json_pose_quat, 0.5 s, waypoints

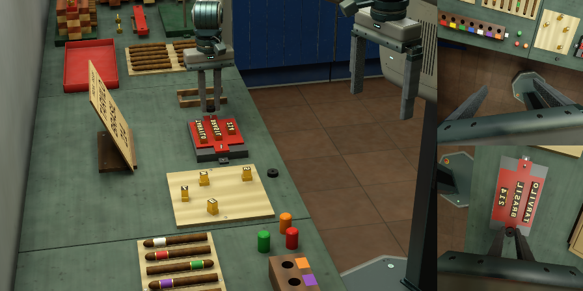R 474 -389 64, 0 0 -100, 95 -30 0, 26. L 460 248 325, 0 0 -100, 0 -100 0, 128. Base. Camera 1361 1184 921, -44 -76 -48, -86 51 -3
{"right": {"position": [0.474, -0.389, 0.064], "rotation": [0.001, 0.806, 0.593, 0.002], "gripper": 0.026}, "left": {"position": [0.460, 0.248, 0.325], "rotation": [0.000, 1.000, 0.000, -0.001], "gripper": 0.128}, "base": [0.000, 0.000, 0.000]}

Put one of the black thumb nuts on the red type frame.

{"right": {"position": [0.474, -0.388, 0.056], "rotation": [0.001, 0.805, 0.593, 0.003], "gripper": 0.000}}
